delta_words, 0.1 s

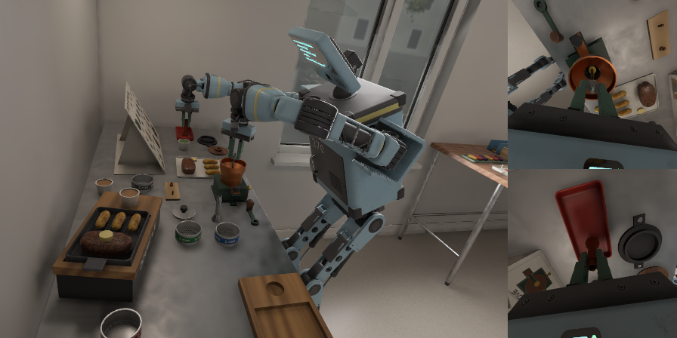R -258 559 1598, 0 100 1, 96 0 27, 15. L 7 470 1093, 0 100 0, -92 0 40, 21. Base. Camera 637, 7 43 90, 99 -16 0

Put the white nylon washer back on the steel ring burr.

R down 6 tipaway 0 close 15 L down 27 tipaway 0 close 8 B500500500
